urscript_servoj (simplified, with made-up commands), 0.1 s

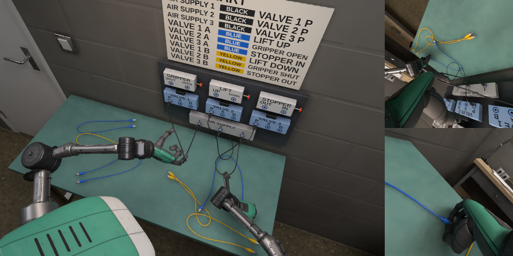R joints 110 64 -114 121 58 -100 133, 458 -325 -5, -1 0 -100, 24 -97 0, 1, tips 17 35 106, 19 57 106, 6 45 63, -10 42 56, -22 42 51. L joints 106 41 -73 119 73 -63 -92, 542 -14 268, 94 -30 -18, 32 54 78, 89, tips 15 -1 125, 24 -95 125, 8 -115 121, -10 -41 66, -22 -39 60. Torso joints 179. Base. Camera 39 -258 1104, 56 20 -80, 33 -94 -1
right: servoj([1.9271, 1.1242, -1.9840, 2.1092, 1.0145, -1.7534, 2.3272])
right: rq_move(252)
right: set_thumb([0.017, 0.035, 0.106])
right: set_index([0.019, 0.057, 0.106])
right: set_middle([0.006, 0.045, 0.063])
right: set_ring([-0.010, 0.042, 0.056])
right: set_little([-0.022, 0.042, 0.051])
left: servoj([1.8562, 0.7148, -1.2697, 2.0684, 1.2659, -1.0960, -1.6144])
left: rq_move(17)
left: set_thumb([0.015, -0.001, 0.125])
left: set_index([0.024, -0.095, 0.125])
left: set_middle([0.008, -0.115, 0.121])
left: set_ring([-0.010, -0.041, 0.066])
left: set_little([-0.022, -0.039, 0.060])
set_torso([0.179])
set_base([0.000, 0.000, 0.0000])

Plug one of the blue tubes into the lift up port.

right: servoj([1.9261, 1.1248, -1.9848, 2.1086, 1.0143, -1.7507, 2.3269])
right: rq_move(254)
right: set_thumb([0.018, 0.042, 0.102])
right: set_index([0.020, 0.050, 0.103])
right: set_middle([0.007, 0.045, 0.063])
right: set_little([-0.022, 0.041, 0.051])
left: servoj([1.8999, 0.6638, -1.2620, 1.9826, 1.3601, -1.2207, -1.5442])
left: rq_move(6)
left: set_thumb([0.015, 0.001, 0.124])
left: set_index([0.024, -0.098, 0.125])
left: set_middle([0.006, -0.117, 0.121])
left: set_ring([-0.010, -0.041, 0.065])
left: set_little([-0.021, -0.039, 0.059])
set_base([0.000, 0.000, -0.0002])
